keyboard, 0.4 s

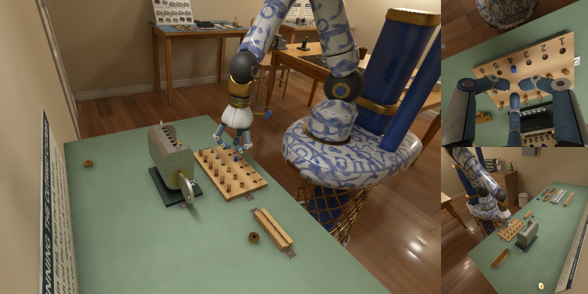R 73 445 632, 0 100 0, -36 1 -93, 18, tips 0 -17 133, 15 9 133, -15 9 132. Base. Camera 514, 4 58 82, 100 -7 0

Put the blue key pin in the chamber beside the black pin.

> d9 f42 w4
